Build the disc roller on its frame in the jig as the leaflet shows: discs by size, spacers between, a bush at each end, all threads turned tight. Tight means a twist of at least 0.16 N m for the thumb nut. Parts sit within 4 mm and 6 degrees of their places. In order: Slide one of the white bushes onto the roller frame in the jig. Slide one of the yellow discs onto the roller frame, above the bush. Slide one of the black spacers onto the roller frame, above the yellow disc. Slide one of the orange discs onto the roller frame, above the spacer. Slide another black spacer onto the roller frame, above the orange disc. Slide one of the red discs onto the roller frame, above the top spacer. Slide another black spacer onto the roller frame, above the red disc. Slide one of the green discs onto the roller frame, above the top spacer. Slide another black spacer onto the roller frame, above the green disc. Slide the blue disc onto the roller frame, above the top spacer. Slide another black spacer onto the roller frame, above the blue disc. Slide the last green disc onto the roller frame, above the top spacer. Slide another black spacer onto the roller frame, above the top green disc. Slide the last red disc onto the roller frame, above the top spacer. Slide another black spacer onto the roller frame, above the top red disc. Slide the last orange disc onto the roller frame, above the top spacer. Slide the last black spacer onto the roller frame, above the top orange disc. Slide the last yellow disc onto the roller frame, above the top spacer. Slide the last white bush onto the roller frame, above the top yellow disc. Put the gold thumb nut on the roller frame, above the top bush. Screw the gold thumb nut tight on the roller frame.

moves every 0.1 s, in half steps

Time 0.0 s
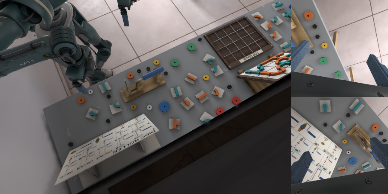C570 R444656324500600500511500599110e372613307 L477667409501600501510499599110e471625482

hold
R502500499
R510504497500498496500
R524510494502492487500
R542514489503488480500
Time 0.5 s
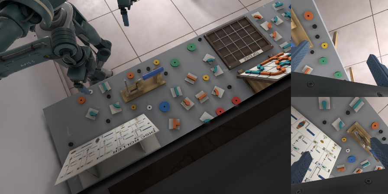C570 R446657324504600501508499600110e372615307 L477667409501600501510499599110e471625482

R560518484502484474500
R577522482500478466500
R592522481496472459500
R607520480493468452500e519554490
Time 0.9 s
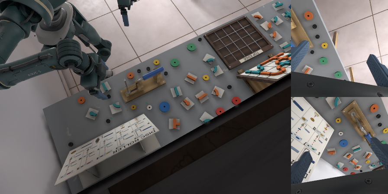C570 R461661320526596503493498600110e374623305 L477667409501600501510499599110e471625482

R620516479487464446500e527558490
R632510484480458441500
R638502490470454439500
R644494498459452436500e552564500
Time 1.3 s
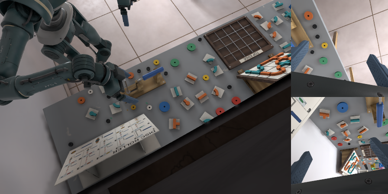C570 R487664317561579504467520592110e381636303 L477667409501600501510499599110e471625482

R643488505448452437500e559554505
R638480513437450436500e561542508
R631478525422448437500e566540513
R620476538411450439500e567532516
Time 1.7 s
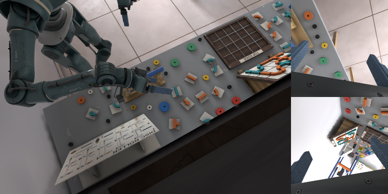C570 R516660319588548504459571558110e394647305 L477667409501600501510499599110e471625482

R609472560402450439500e569526520
R595470581398450441500e570514522
R578470599397450442500
R562472612397452442500
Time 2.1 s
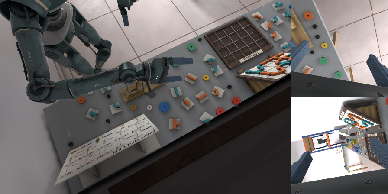C570 R536655334598514516489598482110e409650309 L477667409501600501510499599110e471625482

R542480613400454444500
R527492610404458447500
R514500603412460449500
R503510596422462455500e543482522
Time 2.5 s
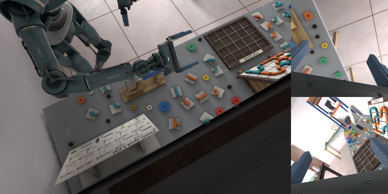C570 R543652357591497542535560428110e421649314 L477667409501600501510499599110e471625482

R497510583431464460500e537474519
R492512566443470465500e529480516
R490516553453474471500e523482513
R491514539465480478500
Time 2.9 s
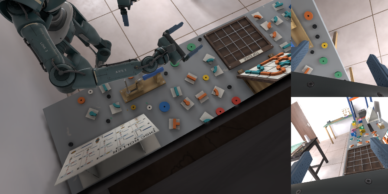C570 R542655372578499563562512423110e427644318 L477667409501600501510499599110e471625482

R493510524477486487500
R497504511490494494500
hold
R500500500500500500500
